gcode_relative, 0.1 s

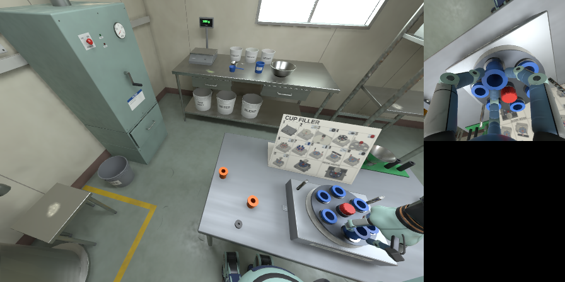R 171 -266 168, 1 -1 -100, 93 36 0, 41, tips 0 -27 145, 25 15 146, -25 14 146. Base. Camera 52 216 706, 66 5 -75, 7 -100 0

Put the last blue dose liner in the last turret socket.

G91 G1 X0.0 Y0.1 Z-7.1 A0.0 B0.0 C0.0 S26.2
